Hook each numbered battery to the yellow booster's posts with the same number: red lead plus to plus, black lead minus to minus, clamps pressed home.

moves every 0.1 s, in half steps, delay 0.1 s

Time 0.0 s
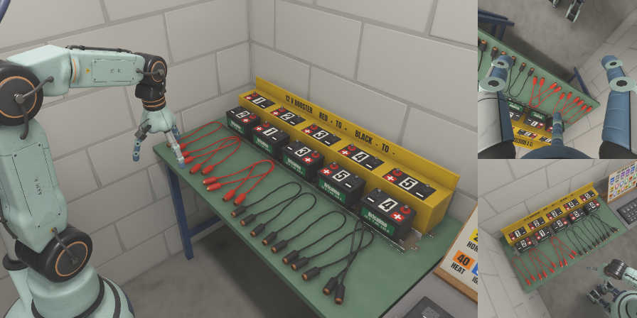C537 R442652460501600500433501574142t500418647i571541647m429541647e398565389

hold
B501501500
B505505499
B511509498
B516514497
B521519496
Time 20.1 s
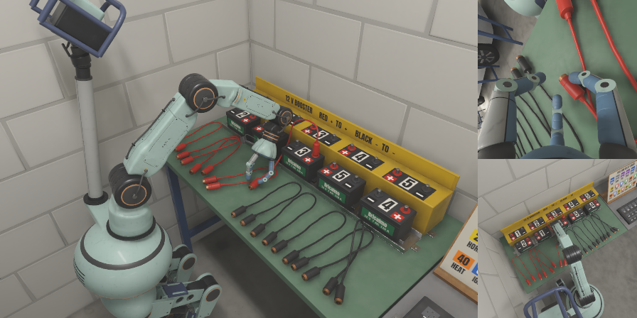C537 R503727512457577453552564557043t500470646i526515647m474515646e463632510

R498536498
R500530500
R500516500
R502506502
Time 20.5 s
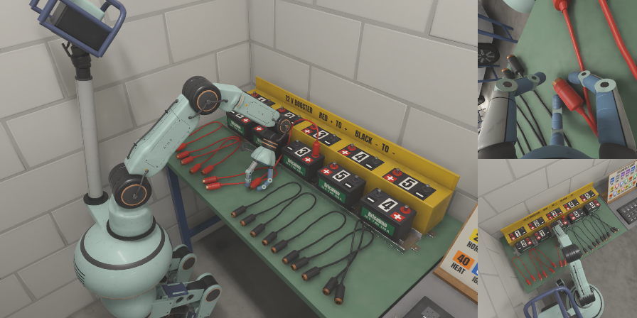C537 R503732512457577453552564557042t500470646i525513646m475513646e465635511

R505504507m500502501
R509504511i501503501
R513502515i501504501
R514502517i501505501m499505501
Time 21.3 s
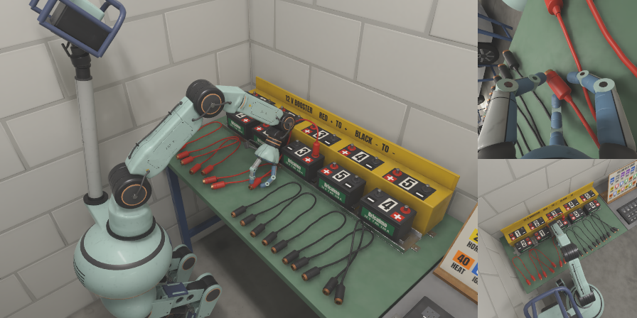C537 R507733516457577453552564556033t500476647i522511647m478511647e468639513

Rt500509500i489496500m511496500
Rt500509497i490496496m510496496
R500508500t500511495i488495494m512495494
Rt500513495i486494493m514494493
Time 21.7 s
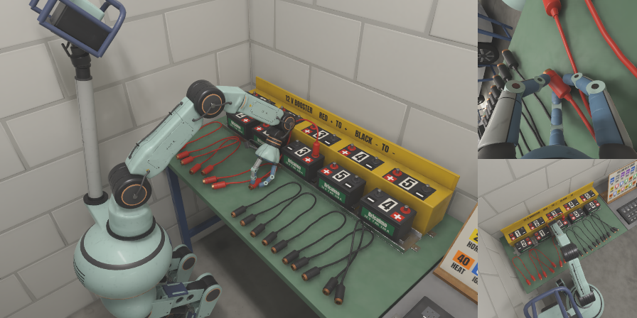C537 R507733517457576452552564556024t500478648i517508647m483508647e468640513

Rt500514495i485493493m514493493
Rt500515495m515493493
Rt500516494i483492492m516492492
Ri482492491m517492491
Rt500517493m518491491
Rt500518493i480491490m520491490
R502504502t500519492i479490489m521490489
R504486504505500494500
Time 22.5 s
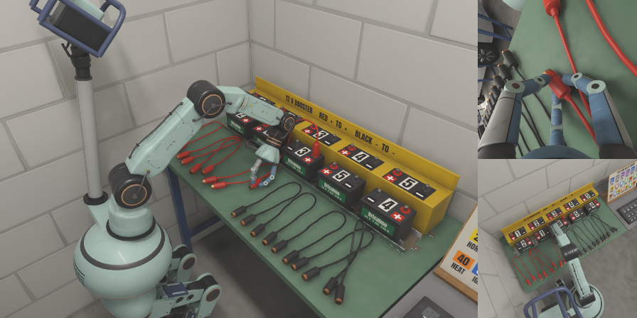C537 R507733517456576452552565556023t500479648i517508647m483508647e468640514

R508462505511500489500t500520491i477489487m522489487
R511436491522502482500t500519491i476488486m523488486
R516422475531504473500t500518491i475487485m524487485
R526420456535506465500
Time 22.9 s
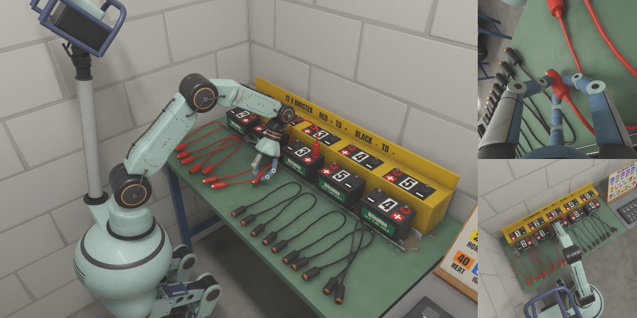C537 R510721515467588465560548564021t500483647i517509647m483508647e459627506

R533424447538510463500t500519490i474486483m526486484
R529420453538510463500t500520489i473485482m527485482
R522410464538508461500i472485481m528485482
R512398477536508461500t500521489i471484481m529484481
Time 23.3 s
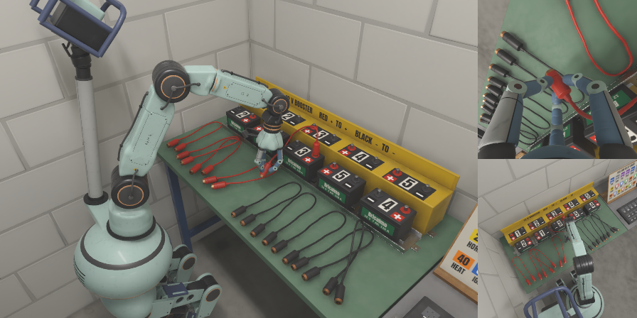C537 R517703506493600494573509568020t500483646i517509647m483509647e441611493

R509386485536508461500t500522488i470484479m529484480
R507388491534506459500
R506392501534506459500
R511404531534508461500
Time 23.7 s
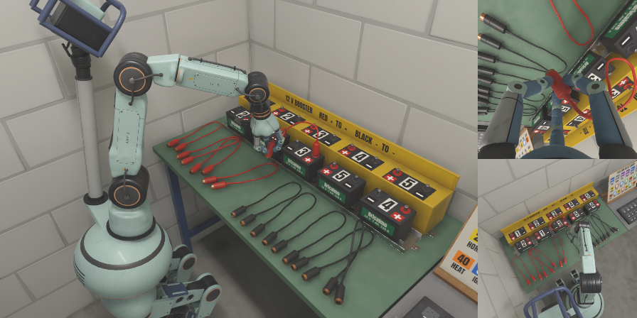C537 R519679505524595520573469561020t500484646i517509647m484509647e419603487

R522422564532508463500
R534464588523504470500
R545508597516502479500
R551550593511502489500i470484479m530484479
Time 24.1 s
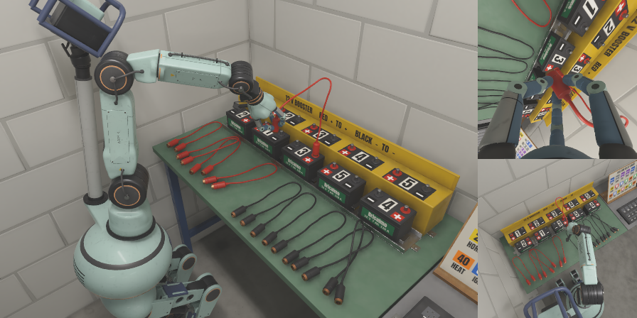C537 R528671525546582535564442550020t500484646i517509647m483508647e414602487

R556574588507502493500
R568564587
R580542586502500498500
R592524583
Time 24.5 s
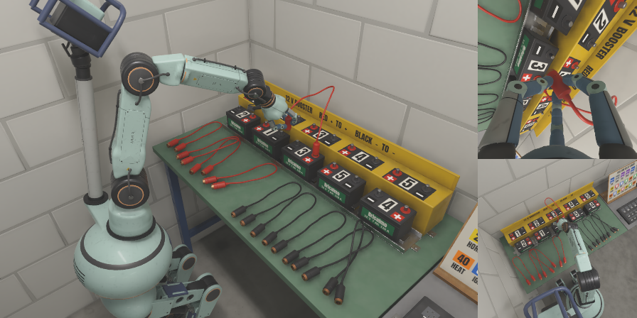C537 R542681541548580536564440548020t500484646i517509647m483508647e432607492

R595514577
R590514569
R575516559
R554518543
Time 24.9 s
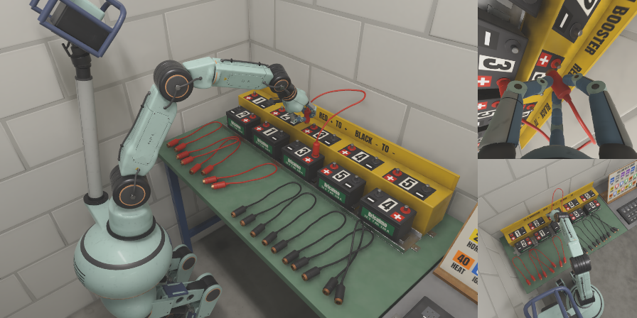C537 R561684555548580536564440548020t500484646i517509647m483508647e451619501

R537516532
R520510518
hold
hold
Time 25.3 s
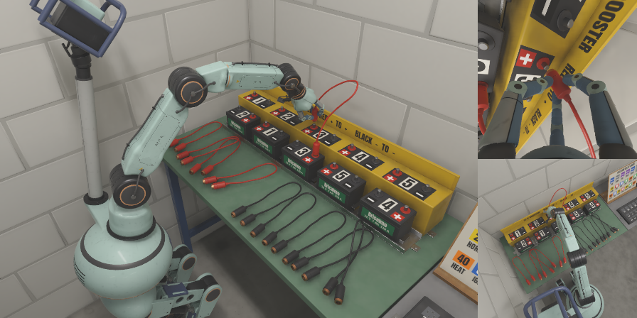C537 R566686560548579537563439548020t500484646i517509647m483508647e456624504

hold
hold
R502506502496498502500
R504510504491498505500
